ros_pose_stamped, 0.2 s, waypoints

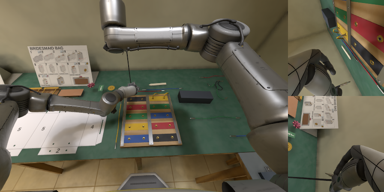R 693 77 358, 40 -41 -82, 71 70 0, 0, tips 19 45 123, 19 60 124, 7 48 68, -11 46 61. L 664 70 118, 92 11 -38, -12 99 0, 21, tips 15 -24 122, 17 -77 123, 7 -47 80, -11 -44 71. Base. Head -2 49. Camera 134 -1 628, 66 -3 -75, -4 -100 0
right_pose: {position: {x: 0.6926, y: 0.0775, z: 0.3584}, orientation: {x: 0.367, y: 0.880, z: -0.117, w: 0.278}}
right_gripper: {position: 0.0000}
right_thumb: {thumb_x: 0.0187, thumb_y: 0.0450, thumb_z: 0.1228}
right_index: {index_x: 0.0190, index_y: 0.0605, index_z: 0.1239}
right_middle: {middle_x: 0.0073, middle_y: 0.0483, middle_z: 0.0680}
right_ring: {ring_x: -0.0107, ring_y: 0.0465, ring_z: 0.0607}
left_pose: {position: {x: 0.6636, y: 0.0696, z: 0.1185}, orientation: {x: -0.053, y: 0.828, z: 0.034, w: 0.557}}
left_gripper: {position: 0.0213}
left_thumb: {thumb_x: 0.0154, thumb_y: -0.0244, thumb_z: 0.1220}
left_index: {index_x: 0.0171, index_y: -0.0768, index_z: 0.1231}
left_middle: {middle_x: 0.0068, middle_y: -0.0470, middle_z: 0.0801}
left_ring: {ring_x: -0.0105, ring_y: -0.0436, ring_z: 0.0713}
base: {forward: 0.0000, left: 0.0000, turn_left: 0.000}
head: {pan: -0.040, tilt: 0.848}

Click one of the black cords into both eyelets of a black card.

right_pose: {position: {x: 0.6930, y: 0.0772, z: 0.3581}, orientation: {x: 0.367, y: 0.880, z: -0.117, w: 0.278}}
right_gripper: {position: 0.0003}
right_thumb: {thumb_x: 0.0222, thumb_y: 0.0548, thumb_z: 0.1182}
right_index: {index_x: 0.0210, index_y: 0.0513, index_z: 0.1188}
right_middle: {middle_x: 0.0073, middle_y: 0.0483, middle_z: 0.0688}
right_ring: {ring_x: -0.0107, ring_y: 0.0465, ring_z: 0.0611}
left_pose: {position: {x: 0.6873, y: 0.0663, z: 0.1103}, orientation: {x: -0.051, y: 0.826, z: 0.036, w: 0.560}}
left_gripper: {position: 0.0152}
left_thumb: {thumb_x: 0.0163, thumb_y: -0.0285, thumb_z: 0.1220}
left_index: {index_x: 0.0181, index_y: -0.0727, index_z: 0.1231}
left_middle: {middle_x: 0.0068, middle_y: -0.0471, middle_z: 0.0801}
left_ring: {ring_x: -0.0106, ring_y: -0.0434, ring_z: 0.0705}
